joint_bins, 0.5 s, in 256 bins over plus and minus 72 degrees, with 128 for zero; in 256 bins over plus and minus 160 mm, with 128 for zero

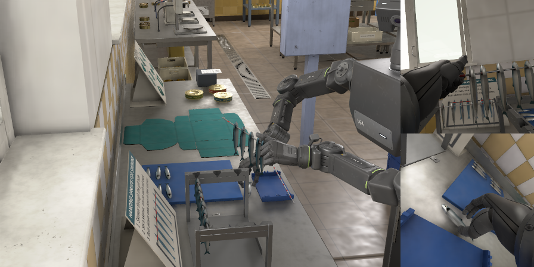R joints 30 66 -66 126 15 -71 86, 418 -267 24, 0 0 -100, 96 -28 0, 25, tips 13 21 104, 20 59 106, 5 58 105, -9 33 56, -18 33 51. L joints 72 47 -95 131 -25 -61 131, 511 24 280, 59 -64 -49, -73 -16 -67, 0, tips 45 -84 65, 19 -39 47, 4 -37 45, -10 -35 39, -24 -37 42. Torso joints 825. Base. Camera 1015 1214 890, -25 -89 -39, -96 28 -2

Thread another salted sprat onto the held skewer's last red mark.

127 123 129 128 126 117 136 77 128 128 128 128 128 128 128 128 128 128 128 128 128 128 128 128 128 128 128 128 128 128 0 128 128 128 128 128 128 128 128 128 128 128 128 128 128 128 128 128 128 128
